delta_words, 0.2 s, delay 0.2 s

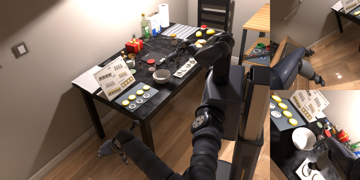R 142 1016 1537, 0 100 1, -92 0 40, 57, tips 15 11 125, 24 83 126, 6 83 126, -10 40 66, -22 39 59. L -217 846 621, 0 100 0, 85 0 -53, 96, tips 15 12 123, 21 -106 124, 4 -106 125, -13 -107 122, -28 -104 102. Base. Camera 1875, -9 61 78, 99 15 0

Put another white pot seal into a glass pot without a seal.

R left 75 down 2 near 69 ccw 8 open 1t500499500i500499500m500500500r500500500l500500500 L right 0 B500500500
